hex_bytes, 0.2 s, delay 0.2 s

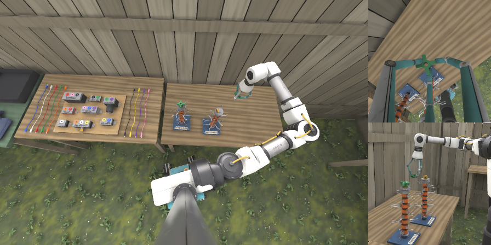R 386 880 537, 3 99 11, 20 10 -98, 28, tips 0 -24 198, 20 11 198, -12 7 196. Base. Camera 1164, -1 93 36, 100 1 0

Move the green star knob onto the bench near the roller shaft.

8997D7A3C82D85A756EDA800800800800800800800800800800800800
